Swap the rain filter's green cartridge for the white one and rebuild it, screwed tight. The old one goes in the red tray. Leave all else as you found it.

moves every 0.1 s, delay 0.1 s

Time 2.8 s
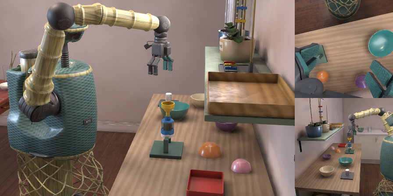C518 R513619731499600500561501579112e407546676

hold
R501501493500505500500
R502503482500512500496
R502505470501519500500
R503506460500526500496e488498495
R504507454500529500500e489497496
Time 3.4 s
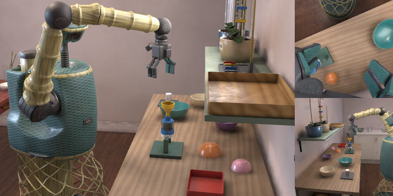C518 R514621718499600500581500559105e403545675

R505508453500530500500e490497498
R505508454499531500500e492497500
R505507454499531500495
R505507454499530500500
R505507454499530500497
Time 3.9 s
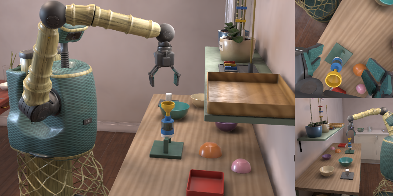C518 R516625695499600501599500510100e400544674

R505507454499530500500e500500500
R504508455500529500500
R503507461500525499500
R503504472499518500500
R502502485499510500500
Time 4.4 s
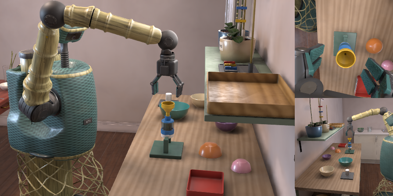C518 R518629670500600501590501456097e401544675

R501501494499504500500
hold
hold
hold
hold
